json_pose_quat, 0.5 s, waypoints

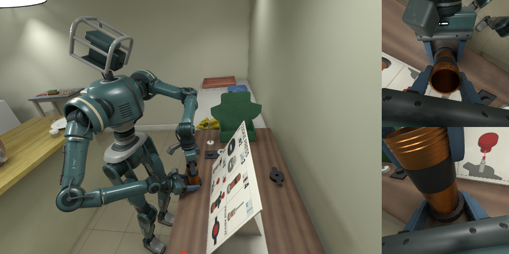R 456 -97 16, 60 67 -44, 74 -67 -1, 67. L 458 -94 110, 0 0 -100, -54 84 0, 52. Base. Camera 771 -647 698, -40 77 -50, 91 39 -13
{"right": {"position": [0.456, -0.097, 0.016], "rotation": [0.217, -0.776, -0.341, -0.485], "gripper": 0.067}, "left": {"position": [0.458, -0.094, 0.110], "rotation": [0.001, -0.283, 0.959, -0.001], "gripper": 0.052}, "base": [0.000, 0.000, 0.000]}

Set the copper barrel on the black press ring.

{"right": {"rotation": [0.218, -0.776, -0.341, -0.484], "gripper": 0.057}, "left": {"position": [0.456, -0.093, 0.108], "rotation": [-0.002, 0.310, 0.951, -0.002], "gripper": 0.046}}
